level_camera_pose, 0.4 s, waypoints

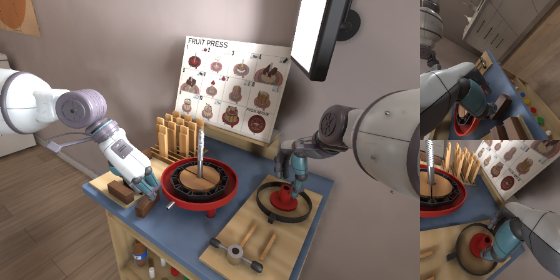R 238 404 533, 0 100 0, -17 -1 98, 60, tips 22 18 153, 30 98 155, 6 99 155. L -152 413 480, 19 95 26, -82 1 57, 15, tips 21 -33 153, 23 -82 154, 9 -55 92. Base. Camera 489, 2 47 88, 100 -5 0
R560601383500600500483499598060t500500500i500500500m500500500 L462603370519595526418501557015t500500500i500500500m500500500 B500500500

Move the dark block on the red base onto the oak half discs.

R560601383500600500483500598060m500499500 L459606368512595530406501535017t500502500i500498500m500500501
